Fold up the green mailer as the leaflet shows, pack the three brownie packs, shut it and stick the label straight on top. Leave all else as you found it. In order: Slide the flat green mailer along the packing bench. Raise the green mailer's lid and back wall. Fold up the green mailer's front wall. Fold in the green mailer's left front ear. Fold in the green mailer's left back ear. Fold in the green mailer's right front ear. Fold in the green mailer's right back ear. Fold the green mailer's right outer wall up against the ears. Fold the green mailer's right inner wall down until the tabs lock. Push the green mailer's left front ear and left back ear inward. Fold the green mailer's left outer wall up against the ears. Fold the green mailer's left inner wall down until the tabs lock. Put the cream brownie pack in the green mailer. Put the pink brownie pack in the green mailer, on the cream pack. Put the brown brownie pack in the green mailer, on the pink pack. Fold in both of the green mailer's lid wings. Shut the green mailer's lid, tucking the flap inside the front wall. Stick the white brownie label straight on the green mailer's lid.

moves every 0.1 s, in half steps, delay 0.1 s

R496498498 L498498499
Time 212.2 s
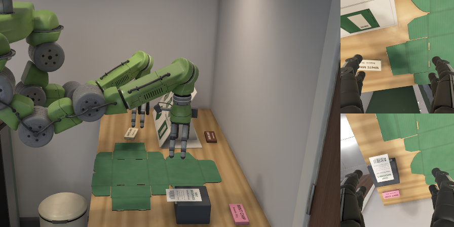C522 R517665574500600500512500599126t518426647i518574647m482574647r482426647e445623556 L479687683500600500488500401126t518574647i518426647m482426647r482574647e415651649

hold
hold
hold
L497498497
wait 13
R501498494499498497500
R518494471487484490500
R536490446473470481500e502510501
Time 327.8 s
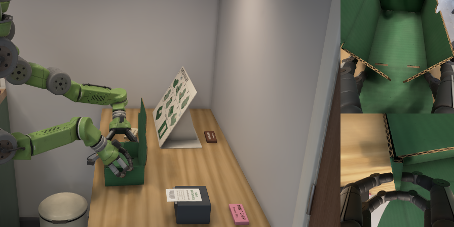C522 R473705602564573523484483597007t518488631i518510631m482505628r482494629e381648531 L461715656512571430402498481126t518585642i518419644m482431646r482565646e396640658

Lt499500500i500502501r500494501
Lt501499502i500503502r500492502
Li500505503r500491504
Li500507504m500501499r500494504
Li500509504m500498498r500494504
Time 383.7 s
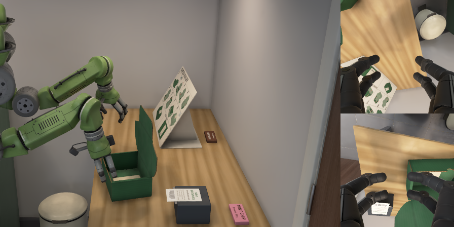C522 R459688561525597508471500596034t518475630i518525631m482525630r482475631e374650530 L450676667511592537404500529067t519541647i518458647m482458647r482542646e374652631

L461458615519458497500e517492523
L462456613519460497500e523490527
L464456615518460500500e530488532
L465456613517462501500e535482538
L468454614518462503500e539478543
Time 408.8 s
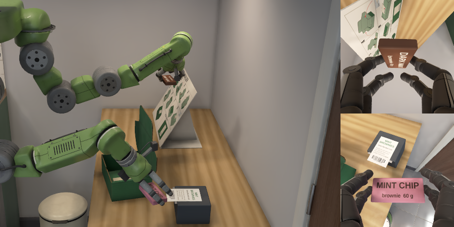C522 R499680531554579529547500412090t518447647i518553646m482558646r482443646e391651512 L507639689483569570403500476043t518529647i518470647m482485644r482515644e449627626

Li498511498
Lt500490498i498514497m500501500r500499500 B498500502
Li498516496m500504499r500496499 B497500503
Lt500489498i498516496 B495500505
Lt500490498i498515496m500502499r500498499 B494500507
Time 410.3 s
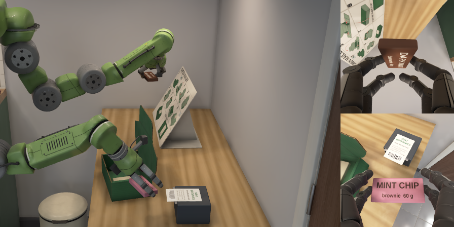C522 R491680542552579533554500416090t518447647i518553646m482558646r482443646e384651514 L486639699477569568405500468042t518529647i518470647m482489642r482511642e434627632

Lt500490497i498516496m500495502r500505502 B494500507
Lt500491498i498513497m500493502r500507502 B495500505
Lt500493498i498511497m500493502r500507502 B497500503
Li498512498
Lt500490498i498514497m500500501r500500501 B499500501
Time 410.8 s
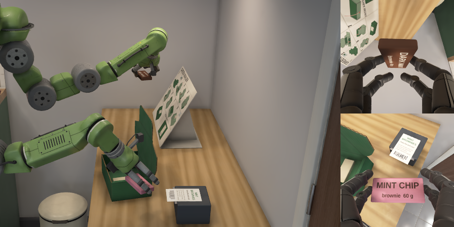C522 R488680545551579534556500417090t518447647i518553646m482558646r482443646e382651514 L479639702476569568406500466043t518529647i518470647m482484644r482516644e429627634

Lt500487497i498518495m500505498r500495498 B498499502
Lt500486497i498520495m500507498r500493498 B496499504
Lt500488497i498518495m500504498r500496498 B495500506
Lt500489497i498517496m500500501r500501500 B493500507
Lt500491498i498514497m500496502r500504502 B492500509
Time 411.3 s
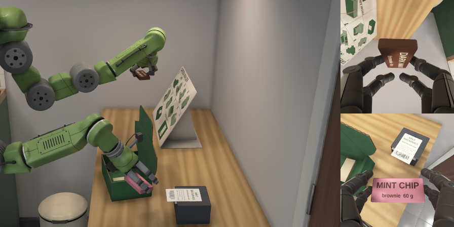C522 R487680546550579535557500418090t518447647i518553646m482558646r482443646e381651515 L477639704475569568406500465042t518529647i518470647m482488643r482512643e427627635

Lt500492498i498513497m500495502r500505502 B491500510
Li498512497m500495501r500505501 B490500511
Lt500493499i498511498r500504501 B490499511
Lt500491498i498513497m500499500r500501500 B490499511
Lt500489497i498516496m500503499r500497499 B490500511
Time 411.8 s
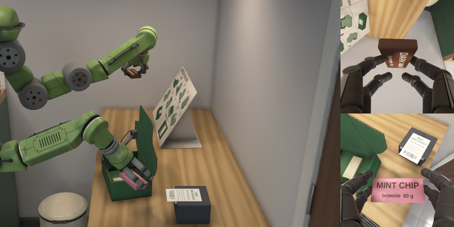C522 R483680551549579537560500420090t518447647i518553646m482558646r482443646e378651516 L466639708473569567408500462043t518529647i518470647m482482645r482518644e419627637

Li498516496m500504499r500496499 B490500511
Li498516496 B490500510
Li498516496 B491500509
Lt500490498i498515497m500499500r500501500 B493500508
Lt500491498i498514497 B494499506
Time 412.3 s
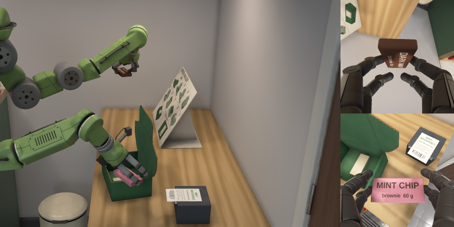C522 R478680555548579538562500422090t518447647i518553646m482558646r482443646e375651517 L456639712470569566409500459043t518529647i518470647m482485644r482515644e411627640

Li498513497m500498501r500502501 B496499505
Li497513497 B497500503
Li497514497m500499500
Li497514497 B498500501
Li497513497 B497500504
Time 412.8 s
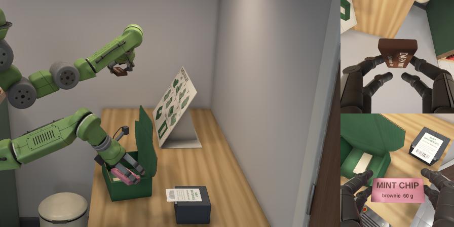C522 R476680557547579539564500423090t518447647i518553646m482558646r482443646e374651517 L451639713469569565410500457043t518529647i518470647m482484645r482517645e408627640

Li497513497 B495500506
Li497514497 B493500508
Li497514497 B491499510
Li497514497m500501500r500499500 B490499511
Li497514497 B490500510
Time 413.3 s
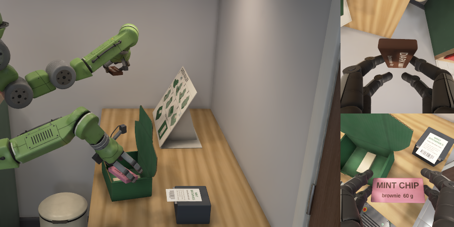C522 R473680560546579540566500425090t518447647i518553646m482558646r482443646e371651517 L445639716468569564411500455043t518529647i518470647m482483644r482517645e403627641

Li497514497 B491500509
Li497514497 B492500508
Li497514497m500499500r500501500 B494500507
Li497513497 B496500505
Lt501492498i497513497m500498500r500502500
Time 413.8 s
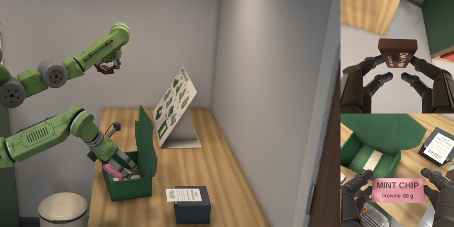C522 R469680564545579542568500427090t518447647i518553646m482558646r482443646e369651518 L436639718466569563412500452043t518529647i518470647m482484644r482516645e396627643

Li497513497r500501500
Lt500491498i497514497m500501500r500499500
Lt500489498i497516496m500503500r500497499
Lt500489497i497517495m500504499r500496498
Li498516496m500502499r500498499
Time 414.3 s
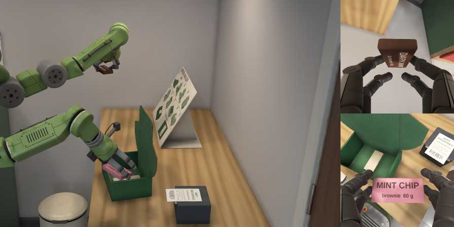C522 R468680565545579542568500427090t518447647i518553646m482558646r482443646e368651518 L434639719465569563412500452043t519529647i518470647m482484644r482516644e395627643

Lt500490498i498515497m500499500r500501500
Lt500491498i498513497m500497501r500503501
Li498513497
Li498513497
Li498514497
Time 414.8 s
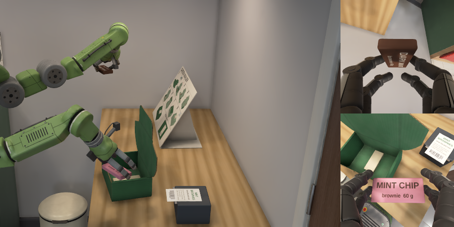C522 R468680565545579542568500427090t518447647i518553646m482558646r482443646e368651518 L434639719465569563412500452043t519529647i518470647m482484644r482516644e395627643

R500504518500512500500e505510507 Li498514497m500501500r500499500e502498501
R508512553500534500500 Li498514497
R512518583500550500500 Li498514497
R513518594500554497500 Li498514497
R509520599500546497500 Li498514497m500499500r500501500
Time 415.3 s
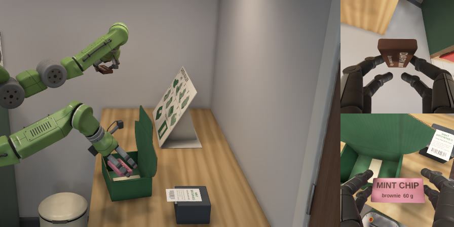C522 R470684577553580529547500412090t518447647i518553646m482558646r482443646e371653521 L434639719465569563412500452043t519529647i518470647m482484644r482516644e395627643

R503518602501532498500 Li498513497
R500522597501518498500 Li499513497
R496526583 Li499513497
R500542560 Li499514497
R506568534 Li499514497m500501500r500499500
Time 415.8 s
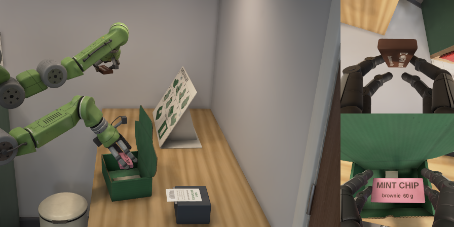C522 R472691601559579517528499404090t518447647i518553646m482558646r482443646e380652535 L434639719465569563412500452043t519529647i518470647m482483644r482517644e395627643

R510580513 Lt499490498i499515497
R509572502 Li499515497
R504556498
R500544497 Lt500491498i499514497m500499500r500501500
R498528496 Li499513497
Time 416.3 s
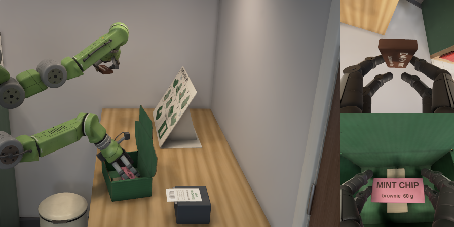C522 R474709604559579517528500404090t518447647i518553646m482558646r482443646e382656539 L434639719465569563412500452043t518529647i518470647m482484644r482516644e395627643

R498512496 Lt500492498i499512497m500498500r500502500
Li499512497
Rm500455496 Li499513497
Lt500490498i499514497m500502500r500498500
Lt500489497i499516496m500503499r500497499
Rt500496500i500505501m500459498r500541498 Li499516496m500504499r500496499
Rt500490500i500510500m500464501r500535501 Li499516496m500502500r500498500
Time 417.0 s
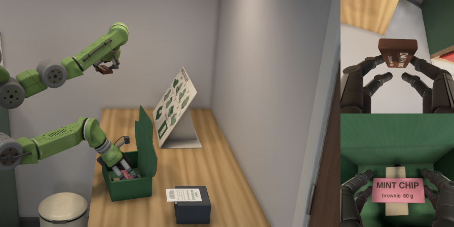C522 R474711604559579518528500404090t518447647i518553646m482558646r482443646e382658538 L434639719465569563412500452043t518529647i518470647m482484644r482516644e395627643

Rt500488500i500512500m500468503r500531503 Li499515496m500499500r500500501
R498500499m500470504r500530504 Lt500491498i499514497r500502501
Rm500471503r500528503 Lt500492498i499513497m500497501r500503501
Rm500473503r500526503 Li499512497
Rm500474502r500525502 Li499512497
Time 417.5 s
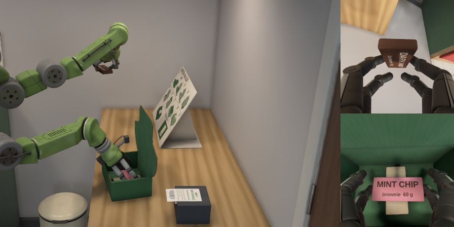C522 R474711604559579518529500404116t518434647i518566647m482558649r482443649e382658538 L434639719465569563412500452043t518529647i518470647m482484644r482516644e395627643

Rm500476502r500523502 Lt500491498i499514497m500501500r500500499
Rm500477501r500521501 Lt500490498i499514496r500499499
Rm500479501r500519501 Li499515496
R500504497m500481501r500517501 Li499515496m500501499r500499500
Rm500482500r500516501 Li499514496
R500500497m500484500r500514501 L501500493500502500500
R500476497m500486500r500513501 L506510468500512500500
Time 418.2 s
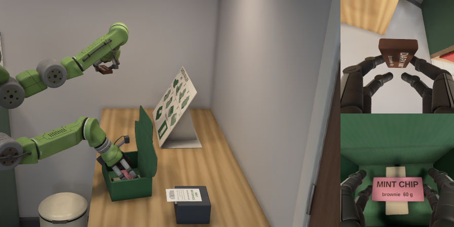C522 R474711604559579518529500404116t518434647i518566647m482558649r482442649e382658538 L434639719465569563412500452043t518529647i518470647m482485644r482516644e395627643

R497448497m500488501r500511501 L513522441500524500500
R490420497m500489501r500510501 L518526426500530500500
R481410492500498500500m500491501r500509500 L517526423500532500500
R476416485499484502500m500493501r500507500 L516528425500532500500
R473434480498466506500m500494500r500506500e489492473 L518530429500530500500e482522475
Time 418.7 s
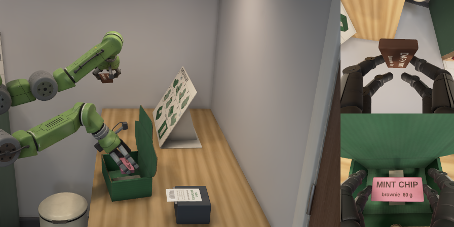C522 R471695603559579519531500405116t518434647i518566647m482558648r482441648e381654537 L439645703482569570403501474043t518529647i518470646m482485644r482516644e389636633

R472462468497442510500m500496500r500505500 L517528433500528500500
R472484461494420513500m500498500r500503500e502502463 L518528434500528500500e481516479
R476496457491410514500m500499501r500502501 L515526435500528500500
R482500459491408514500m500500501r500501501 L515526435500528500500
R490500463491410511500m500501500r500499500 L516526438500528500500
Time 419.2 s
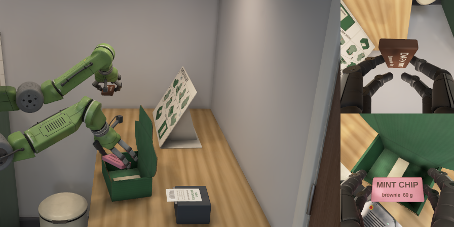C522 R464689595531585543581501441116t518434647i518566647m482559648r482440648e380653529 L444653686500569572400500500043t518529647i518470646m482485644r482516644e380645623

R497502463488410508500m500502499 L516524440500528500500
R502504463486410507500m500504499r500496499 L516526438500528500500
R504504464485410506500m500505499r500495499 L516528438497528500500
R508502465485410503500m500505499r500495499 L516528438499528502500
R513502466484410500500 L516526438500528500500
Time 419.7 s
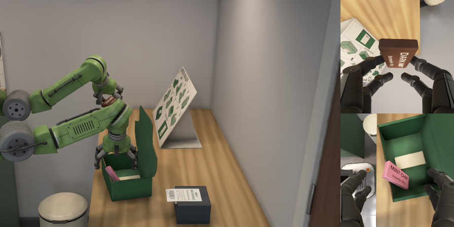C522 R463690586489591540598504519116t518434647i518566647m482564647r482436647e397645531 L450660669519569569403500526043t518529647i518470646m482485644r482516644e370651617

R517502470485412496500 L516526438500526500500
R519500471487412494500 L514526439500526500500i499514497
R522498474486412491500 L514526439498528499500
R523496475489412488500 L517524439498528499500
R525496476490412487500 L517524439500528500500
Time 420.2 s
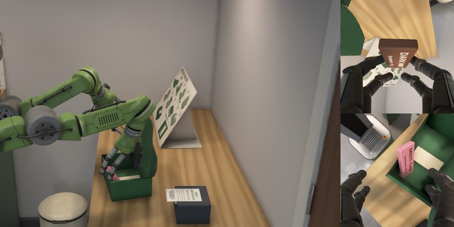C522 R468691577472595510554507584116t518434647i518566647m482566647r482434647e414635539 L455667653536569563413501549043t518529647i518470646m482485644r482516644e363656613

R528494476493414486500 L516526438500528500500
R531488479496412483500e506502518 L516526438499530502500
R532486480498412483500 L516526438499530502500
R533482483500412484500e492506506 L516526438498528499500
R533480486501412483500 L516526438498528499500
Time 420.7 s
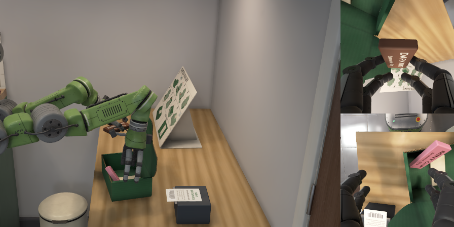C522 R477689571486598488477508597116t518434647i518566647m482566647r482434647e417636544 L460675636550570551429500570043t518529647i518470647m482485644r482516644e358659611

R536472488504412483500 L517526439500528500500i499513497m500499500r500501500
R536470488507412485500 L517526439500528500500
R536464491510410488500 L517524439500528500500
R536460494511410491500 L517526439498528499500i499514497r500499500
R537452500512412492500 L517526439498530499500
